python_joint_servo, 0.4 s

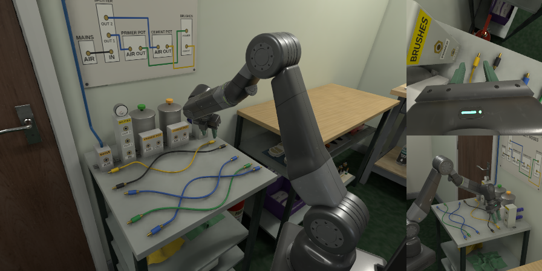R joints 18 42 79 -29 54 87, 565 -321 897, 1 -42 -91, -100 -1 0, 42. Torso joints 367. Camera 178 518 1398, 39 -78 -48, -88 -46 4
arm.servo_j([0.321, 0.728, 1.384, -0.509, 0.941, 1.524])
arm.gripper.move(0.042)
torso.move(0.367)

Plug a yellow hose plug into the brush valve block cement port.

arm.servo_j([0.325, 0.782, 1.338, -0.491, 1.040, 1.748])
